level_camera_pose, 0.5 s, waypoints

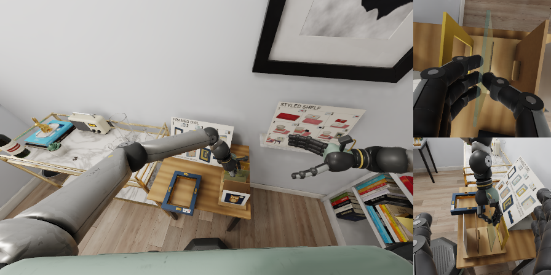R 313 415 275, -90 34 28, 27 -7 96, 126, tips 0 -75 145, 23 74 147, 0 74 147, -23 74 147. L 153 683 365, 42 90 6, -13 13 -98, 0, tips 0 8 144, 23 -8 147, 0 -7 147, -23 -7 146. Base. Camera 843, 0 75 66, 100 0 0
R578604319410534528527493596126t500500500i500500500m500500500r500500500 L538671341542590506487513402000t500500500i500500500m500500500r500500500 B500500500

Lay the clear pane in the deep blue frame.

L525659344542590506487513402000t500477487i500514494m500516492r500513494
